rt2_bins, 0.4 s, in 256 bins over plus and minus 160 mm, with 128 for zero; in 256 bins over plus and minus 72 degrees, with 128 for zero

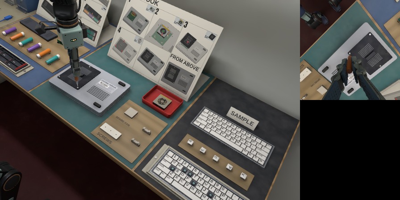R 465 -13 117, 0 -1 -100, 45 89 -1, 11. Base. Camera 21 -596 739, 59 35 -73, 59 -80 9

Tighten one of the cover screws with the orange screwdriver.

0 128 129 128 128 129 143 244 128 128 128
